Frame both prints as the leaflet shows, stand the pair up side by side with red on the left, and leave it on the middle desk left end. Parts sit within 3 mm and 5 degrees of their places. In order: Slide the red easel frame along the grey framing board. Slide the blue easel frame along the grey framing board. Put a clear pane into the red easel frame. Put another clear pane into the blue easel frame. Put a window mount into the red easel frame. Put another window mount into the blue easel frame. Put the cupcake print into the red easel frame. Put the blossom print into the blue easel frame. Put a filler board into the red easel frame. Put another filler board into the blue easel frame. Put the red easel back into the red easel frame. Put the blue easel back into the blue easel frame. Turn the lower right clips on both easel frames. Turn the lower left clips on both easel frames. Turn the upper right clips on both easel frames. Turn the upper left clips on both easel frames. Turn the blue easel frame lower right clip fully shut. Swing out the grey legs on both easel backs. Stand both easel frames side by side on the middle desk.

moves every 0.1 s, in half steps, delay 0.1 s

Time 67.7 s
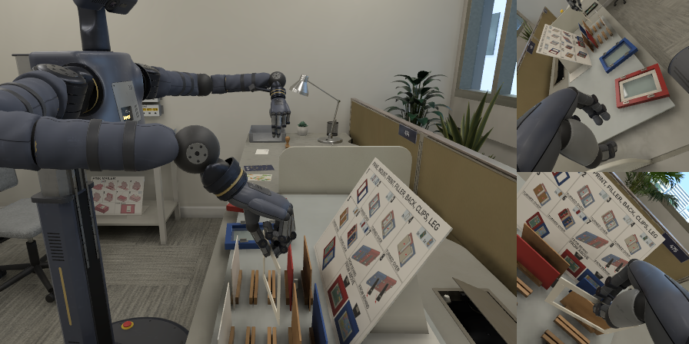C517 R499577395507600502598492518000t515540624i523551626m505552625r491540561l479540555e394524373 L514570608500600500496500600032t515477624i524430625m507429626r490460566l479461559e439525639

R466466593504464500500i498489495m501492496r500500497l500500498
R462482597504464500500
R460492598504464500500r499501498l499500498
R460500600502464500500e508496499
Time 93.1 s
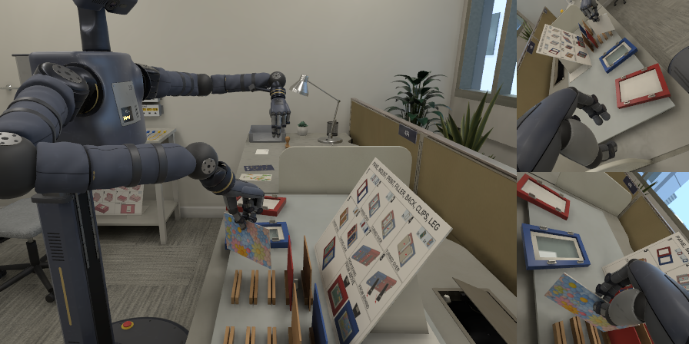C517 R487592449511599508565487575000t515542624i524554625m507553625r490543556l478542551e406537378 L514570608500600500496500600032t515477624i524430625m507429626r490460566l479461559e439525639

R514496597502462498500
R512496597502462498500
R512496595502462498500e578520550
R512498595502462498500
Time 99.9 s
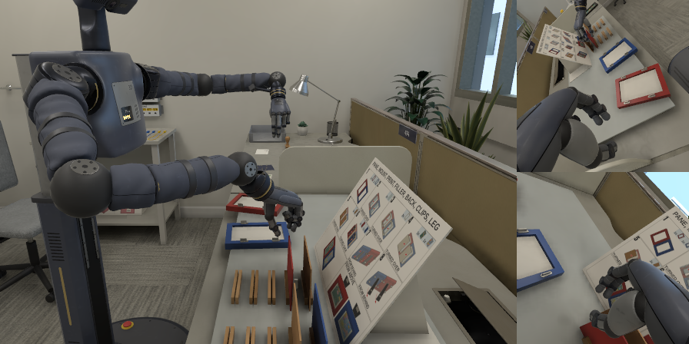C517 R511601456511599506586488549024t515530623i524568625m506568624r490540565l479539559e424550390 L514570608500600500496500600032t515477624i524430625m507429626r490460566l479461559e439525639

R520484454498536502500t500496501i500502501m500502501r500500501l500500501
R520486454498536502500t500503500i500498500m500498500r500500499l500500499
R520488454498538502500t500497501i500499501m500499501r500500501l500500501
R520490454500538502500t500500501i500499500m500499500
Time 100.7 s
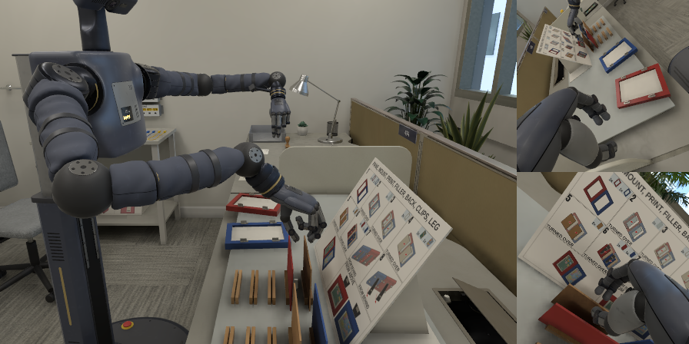C517 R520596436509600500600491498018t515532623i524565625m506565625r490540565l478539559e424550390 L514570608500600500496500600032t515477624i524430625m507429626r490460566l479461559e439525639

R508508479t500501500m500499500
Rt501508498i499495499m500495499r500500498l500500498
R500500498t500502500i500499500m500499500r500500501l500499500
Rt500508498i500497499m500496499r500500499l500500499
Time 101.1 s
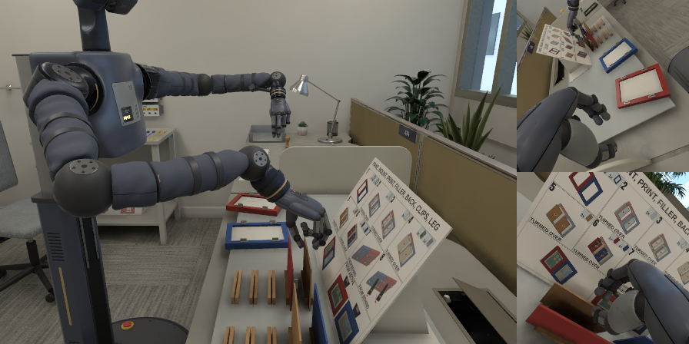C517 R522598432508600500600492495012t516535623i523563625m506562625r490540565l479539558e425550390 L514570608500600500496500600032t515477624i524430625m507429626r490460566l479461559e439525639

R500502500t499497501i500501500m500500501r500500501l500500501
R500516500t499495501i500500501m500501501l500500501
R500530500498500498500r500500501
R500536500
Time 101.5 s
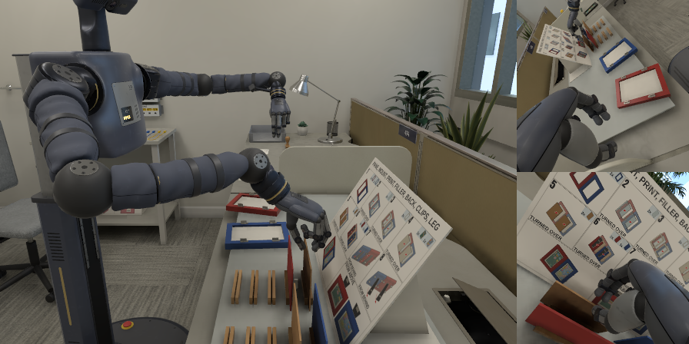C517 R522600432508600500600492495014t515534624i523563625m506562625r490540566l478539559e425550390 L514570608500600500496500600032t515477624i524430625m507429626r490460566l479461559e439525639

R500532502
R500518502
hold
hold
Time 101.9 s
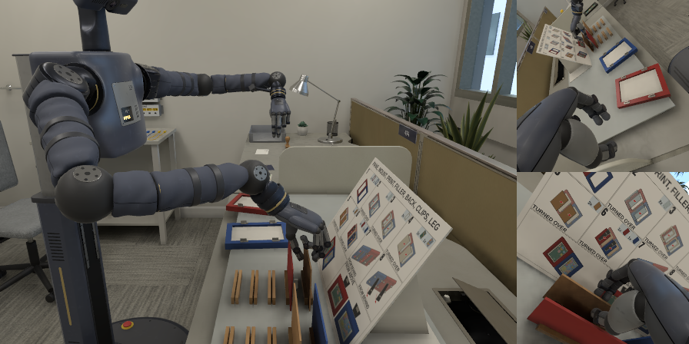C517 R522605432509600499599491495016t515531624i523563626m506562626r490540566l478539560e424553391 L514570608500600500496500600032t515477624i524430625m507429626r490460566l479461559e439525639

Rt500504500i500495500m500495500
Rt500505500i500494500
R500500498i500494500m500494500
Rt500504500i500494499m500494499
Rt500504500i500494500m500494500
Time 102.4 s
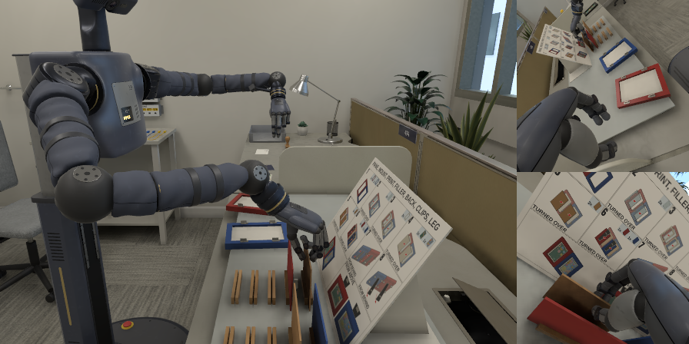C517 R522605432509600499599491495006t515536624i523557626m506557626r490540566l478539560e424553391 L514570608500600500496500600032t515477624i524430625m507429626r490460566l479461559e439525639

Rt500504500i500494500m500495500
R500496500m500496500
R500474500t501507498i499497498m500497498r500500499l500500499
R498452504t502515494i498495497m499495496r500500497l501500497
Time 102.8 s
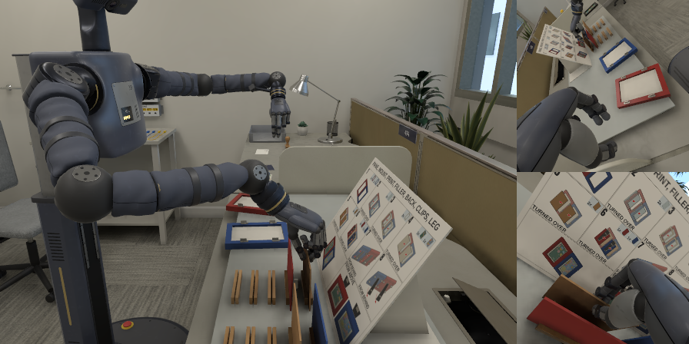C517 R522604432509600499600491495000t515537625i524552626m506552626r490540566l478539560e424553391 L514570608500600500496500600032t515477624i524430625m507429626r490460566l479461559e439525639

R496444520500494500500t503521491i498493496m499493495
R491450543500488500500t502519492i498492496m499492495r500500497l501501497
R488462573502480500500t502518493i498489496m500490495r500500497l501501497
R484476596502472500500e523498514
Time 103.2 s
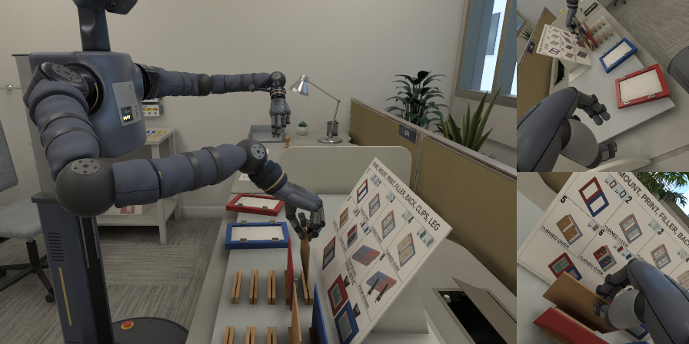C517 R520594438509600500600491501000t515540624i523553625m506553625r490540563l479539556e425550391 L514570608500600500496500600032t515477624i524430625m507429626r490460566l479461559e439525639

R483486608502468500500r500500497l500500498e528502520
R483492608502468498500r500500497l500500498e530508526
R481496608502470498500e533512531
R481498608502470498500i497491496r500501498l500501498
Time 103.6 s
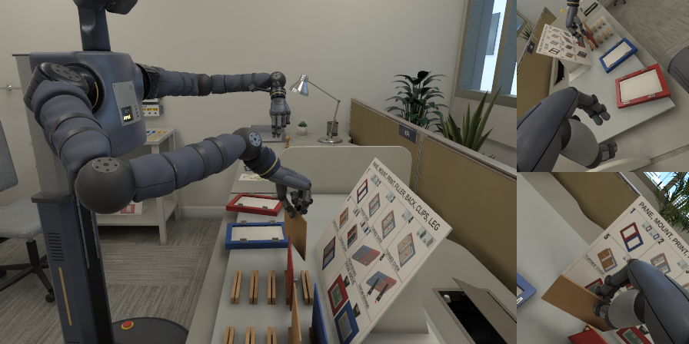C517 R517591461510599503597490524000t515539624i524552625m508552625r490540559l479540553e431550395 L514570608500600500496500600032t515477624i524430625m507429626r490460566l479461559e439525639

R481500610502468500500
R481500610502468500500
R481502608502470500500r500501499l500501499
R481500608504470498500
